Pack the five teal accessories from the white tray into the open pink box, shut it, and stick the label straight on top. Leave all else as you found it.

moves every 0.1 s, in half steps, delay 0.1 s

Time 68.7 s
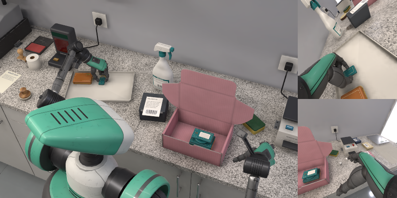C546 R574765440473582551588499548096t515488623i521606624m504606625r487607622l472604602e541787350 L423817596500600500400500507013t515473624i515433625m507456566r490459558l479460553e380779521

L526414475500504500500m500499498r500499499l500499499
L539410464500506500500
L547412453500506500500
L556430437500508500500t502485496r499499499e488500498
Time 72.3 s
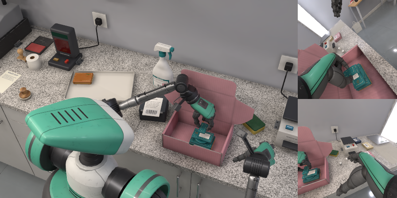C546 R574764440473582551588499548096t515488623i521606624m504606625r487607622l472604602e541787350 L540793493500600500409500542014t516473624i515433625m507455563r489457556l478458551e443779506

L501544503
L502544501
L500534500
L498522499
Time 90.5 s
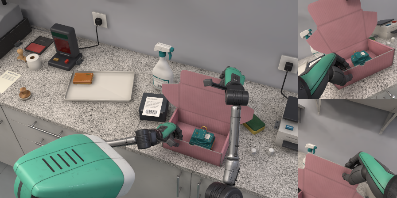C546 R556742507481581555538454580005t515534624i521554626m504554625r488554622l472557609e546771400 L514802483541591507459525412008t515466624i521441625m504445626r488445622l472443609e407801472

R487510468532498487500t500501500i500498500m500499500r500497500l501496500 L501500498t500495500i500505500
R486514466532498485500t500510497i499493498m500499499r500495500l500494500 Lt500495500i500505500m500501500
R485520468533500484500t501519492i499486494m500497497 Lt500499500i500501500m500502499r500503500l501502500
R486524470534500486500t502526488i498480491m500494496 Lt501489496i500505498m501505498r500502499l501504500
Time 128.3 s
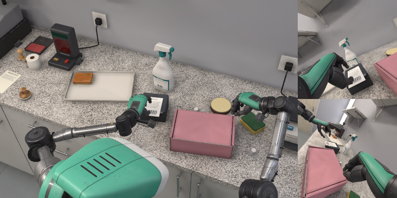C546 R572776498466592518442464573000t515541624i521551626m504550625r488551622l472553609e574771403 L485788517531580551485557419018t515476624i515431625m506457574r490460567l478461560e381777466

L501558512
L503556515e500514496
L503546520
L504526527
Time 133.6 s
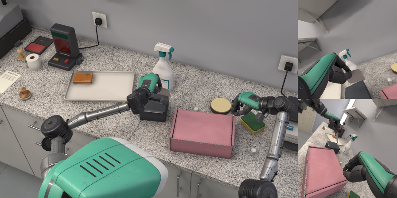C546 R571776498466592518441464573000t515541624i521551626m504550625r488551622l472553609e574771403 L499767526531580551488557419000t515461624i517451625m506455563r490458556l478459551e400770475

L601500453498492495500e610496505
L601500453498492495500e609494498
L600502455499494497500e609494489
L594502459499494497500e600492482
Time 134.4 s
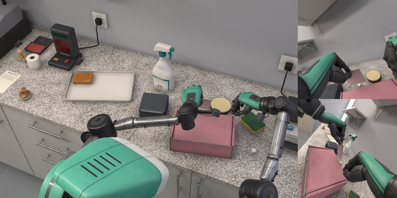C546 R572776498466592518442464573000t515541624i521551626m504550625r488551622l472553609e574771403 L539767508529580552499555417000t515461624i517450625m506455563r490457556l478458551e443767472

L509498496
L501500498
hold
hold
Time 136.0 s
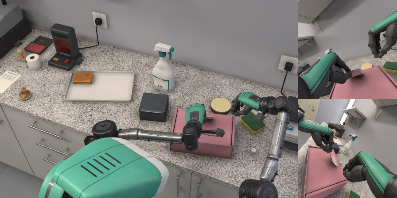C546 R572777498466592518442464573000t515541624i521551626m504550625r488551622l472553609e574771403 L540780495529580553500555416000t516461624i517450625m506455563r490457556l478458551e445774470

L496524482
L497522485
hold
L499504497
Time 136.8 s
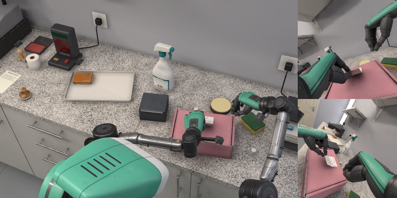C546 R572776498466592518442464573000t515541624i521551626m504550625r488551622l472553609e574771403 L539785492529580552500555416000t516461624i517450625m506455563r490457556l478458551e444777469

R483508507 L499506497
R465518515 L499512497
R443528522 L499516497
R428536530 L499514497
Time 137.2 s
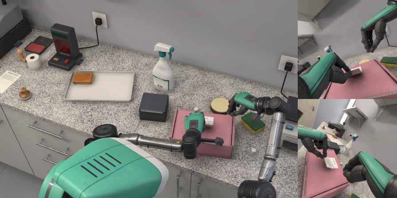C546 R567779501466592518442464573000t515541624i521551626m504550625r488551622l472553609e573772403 L539787492529580552500555416000t516461624i517450625m506455563r490457556l478458551e444778469

R419540534 L499514497
R419542534 L499514497500502500500
R427542527 L499514497
R441540521 L499512497
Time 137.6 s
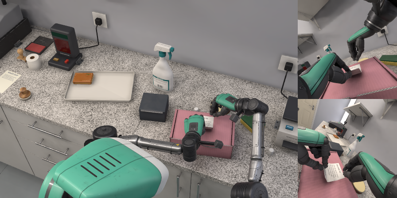C546 R550788508466592518441464573000t515541624i521551626m504550625r488551622l472553609e569779406 L539790491529580552499555416000t516461624i517450625m506455563r490457556l478458551e444779468

R462536512 L499508497
R481532506
R493524501
R498518499
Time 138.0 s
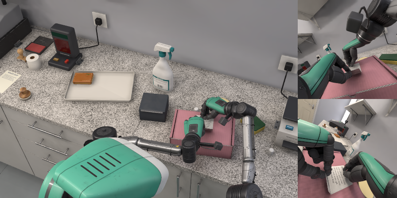C546 R543795511466592519442464573000t515541624i521551626m504550625r488551622l472553609e566784407 L539792491529580552499555416000t516461624i517450625m506455563r490457556l478458551e443780468

R498516499
hold
hold
R498512499e505498496 Lt502493498i500503499
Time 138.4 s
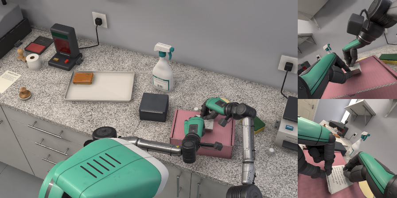C546 R543795510466592520442463572000t515542623i521552626m504550625r488551622l472553609e566784407 L539792491529580552499555416000t516461624i517450625m506455563r490457556l478458551e443780468

R498510499 Lt501500500i500499500
Lt500501500
Lt500502500i500498501
L499498502t500501499i499496501
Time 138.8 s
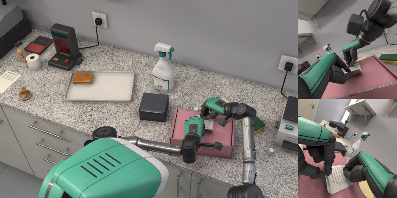C546 R543795510466592519442463572000t515542623i521552626m504550625r488551622l472553609e566784406 L539792491529580552499555416000t515463625i517451625m506455563r490457556l478458551e443780468

L500498500t500502499i499495501
L498502495t500508500i498485502m500501504r500502504l500501503
L498504487t500514499i498481501m500502507
L496506482t501514500m500501508r500502507l501502506e500498500
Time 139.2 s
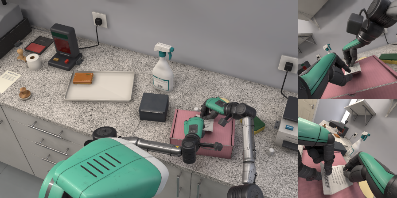C546 R543795510466592519442463572000t515542623i521552626m504550625r488551622l472553609e566784406 L539792490529580552499555416004t515469624i516444627m506456565r490458558l478459552e443781468

R500510500 L497504480t501511499m500500506l500501503
L496502478t501508500i500499499m500499504r500500504l500500503
L496502473498500499500i500501499m500500502r500500502l500500502
L496498464m500500502r500500502
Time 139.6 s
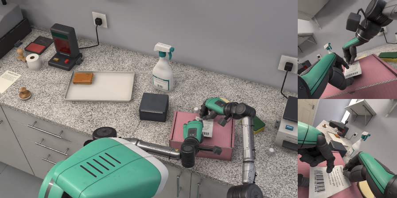C546 R543795510466592519441463572000t516542623i521552626m504549625r488551622l472553609e566784406 L538794487529580553500555417019t516478624i515433626m506457573r490459564l478460557e443781468

L491492457t500502500
L476486463t500495500r500500501l501500501
L458478473498502499500t500492500r500500501
R503506499 L434468497496504498500t499492500e442492524
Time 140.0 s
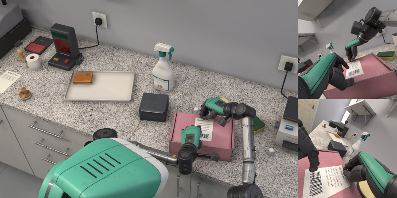C546 R543795510466592519442463572000t516543623i521552626m504549625r488551622l472553609e566784406 L534791478530580552500555416019t516479624i515433625m506457574r490459565l479460558e444782467

R500500496 L415458521494504499500l500501501e416486531
R498496483t500502500 L405454531492504498500e402486528
R494494468 L403454531493504496500e397488521
R494498461 L404454529495504497500
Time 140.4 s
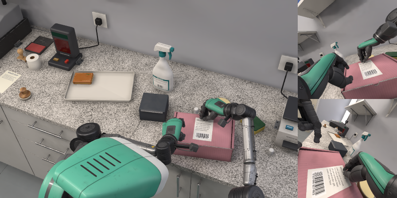C546 R542795508466592519442464573000t515542624i521552626m504550625r488551622l472553609e567784405 L516783482533582547498551414013t515473624i515433625m506457574r490459566l479461560e428780473

R494506461 L405452527496504498500
R497510476 L406456528494506499500
R498512490 L414460527494504499500e400482488
R499512497 L434470522496502498500e423480487
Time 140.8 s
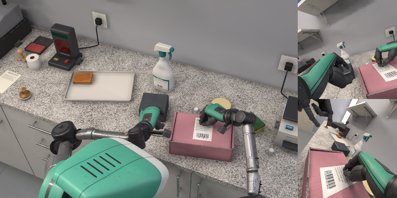C546 R541795502466592519442463573000t515543624i521552626m504550625r488551622l472553609e570788398 L496773488537583542495547412013t515473624i515433625m506457574r490459566l479461560e405778474

L456478515498502499500
L478490507
L495496502
hold
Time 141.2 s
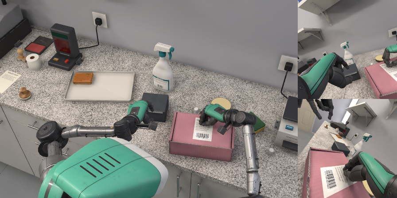C546 R541795501466592520442463572000t514543624i521552626m504551625r488551622l472553609e571788398 L488770491538583541494546411013t515473624i515433625m506457574r490459566l479461560e393775472

hold
R498506499
R498502495
R496496482
R494494468
R494498461
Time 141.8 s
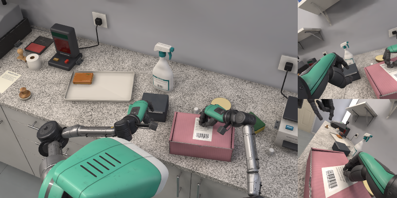C546 R541795500466592519442464573000t515542624i521552626m504550625r488551622l472553609e571788397 L488770491538583541494546411013t515473624i515433625m506457574r490459566l479461560e393775472

R493508462
R495512475
R498512490
hold
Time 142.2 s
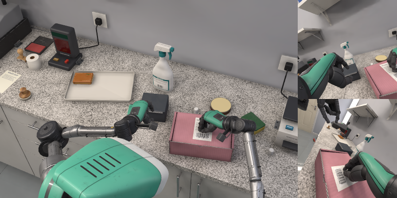C546 R540796493466592519442463573000t515542624i521552626m504550625r488551622l472553609e574791390 L488769491538583541494546411013t515473624i515433625m506457574r490459566l479461560e393775472

hold
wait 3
L501500503
hold
L501500503
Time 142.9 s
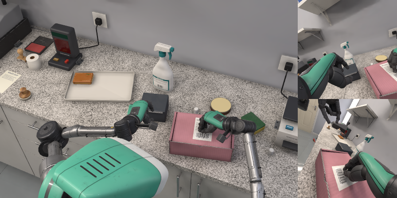C546 R540796492466592520442463572000t515543624i521552626m504551625r488551622l472553609e574791390 L488770491538583541494546411013t515473624i515433625m506457574r490459566l479461560e393775472

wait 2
R501490498l500501500
R506468497497502501500t501495501i500503501m500506501r499507501l499507501
R531446489497508505500t500482501i501517501m500515501r499517501l498516502
R556442475495516506500t500475501i501525500m500524501r500526500l500525500
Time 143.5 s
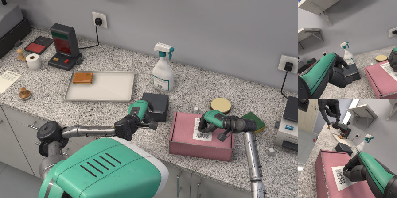C546 R540793492466592519442464573000t515541624i521553626m504551625r487552622l472555609e575790390 L488770491537583541494546411013t515473624i515433625m506457574r490459566l479461560e393775472

R578442464494522508500t500478499i499520499m501518499r501519499l500518500
R587446459491524509500t500487499i499513498m500514499r501509499l501509499
R591448460490524511500r500505499l501506499
R590448461490524511500i500503500e527468462
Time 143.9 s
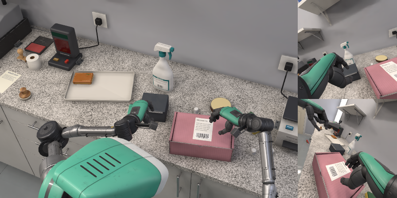C546 R555781485463591520456464582044t515516624i521576626m504575625r488576622l471578610e580785383 L488770491538583541494546411013t515473624i515433625m506457574r490459566l479461560e393775472

R588450460490524511500m500502500e524468463
R582454464491522509500e518472469
R563464470495516506500
R542476479495510504500 L500500500
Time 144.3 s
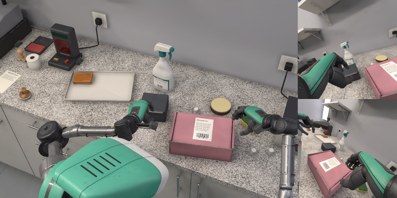C546 R573770477460589520474467591050t515514624i521579626m504579625r487580621l472582609e585779376 L488770491538583541494546411013t515473624i515433625m506457574r490459566l479461560e393775472

R521488491496506503500
R505496498
hold
R500500500
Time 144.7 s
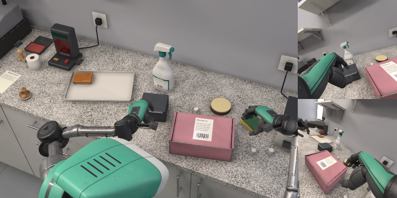C546 R579767474459589521479469593050t515514624i521579626m504580625r487580621l472582609e586777374 L488770491538583541494546411013t515473624i515433625m506457574r490459566l479461560e393775472

R496502503t500503500i500497500m500497500r500497500l500498500
R482508513504496497500t500509500i500491500m500491500r500492500l500492500
R466514525505490496500t500512500i500487500m500488500r500488500l500489500
R451520538505486494500t500511500i500487500m500488500r500488500l500489500
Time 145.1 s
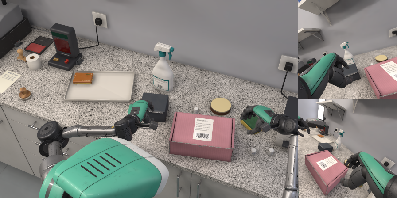C546 R577768476460589521477468592039t515519624i521574626m504574626r487574622l472577609e585777375 L488770491538583541494546411013t515473624i515433625m506457574r490459566l479461560e393775472

R441524544505484494500t500510500i500486500m500487500r500488500l500489500
R437528546506482492500t500509500i500493499m500489499r500489500l500488500
R437526546506482492500t500509500i500494499m500494499r500495500l500494500
R437526546508482493500t500501499i500496499m500499499r500497500l500496500
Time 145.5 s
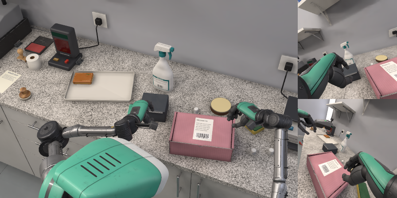C546 R565774485462590519464466587012t515532624i521559625m504558625r487559622l472562610e582780383 L488770491537583541494546411013t515473624i515433625m506457574r490459566l479461560e393775472

R437524546508482493500t500501499i500496500m500499500
R437526546506482492500t500502500i500499500
R438526545505482494500t500503500m501500500
R442528542505484494500t500503500e473500538
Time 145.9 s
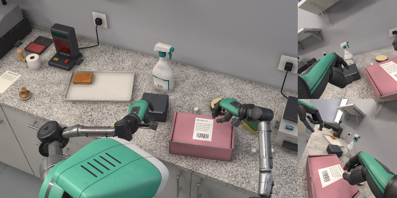C546 R551779495464591518450465579006t515535624i521556625m504557625r487558622l472560609e576782394 L488770491537583541494546411013t515473624i515433625m506457574r490459566l479461560e393775472

R447530540505488494500t500499500m500501500
R456530533505490496500t500502499i500499499m500499500
R462534525504494497500
R469536520503498499500i500499500m500499500
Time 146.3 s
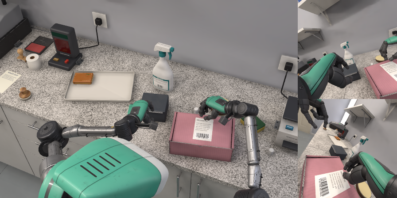C546 R541786503466592518442464573005t515537623i521556624m504558625r487558622l472560609e571783402 L488770491538583541494546411013t515473624i515433625m506457574r490459566l479461560e393775472

R476536515t500501500
R486532510
R490528506
R495522502
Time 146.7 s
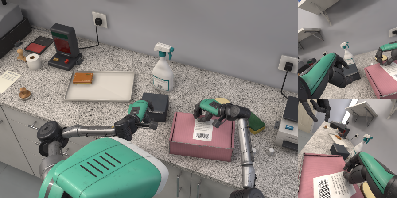C546 R536793507466592519442464573003t515538623i521555625m504557625r487558622l472560609e568786403 L488770491538583541494546411013t515473624i515433625m506457574r490459566l479461560e393775472

R498518499t500497501i500501500m500501500
Rt500500501i500499500m499500500
Rt500499501
Ri500499500m500499500
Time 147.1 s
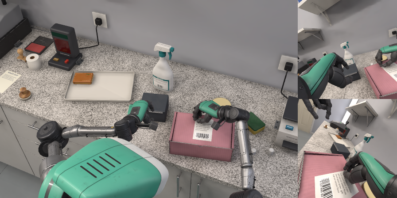C546 R536795506466592519442463572000t515541623i521555625m504557625r487558622l472560609e567787403 L488770491538583541494546412013t515473624i515433625m506457574r490459566l479461560e393775472

R499506502t500495502i500502501
R499496502t499494502
R500484496t499493502i500502500
R503482477t500493502
R505486455t500498501
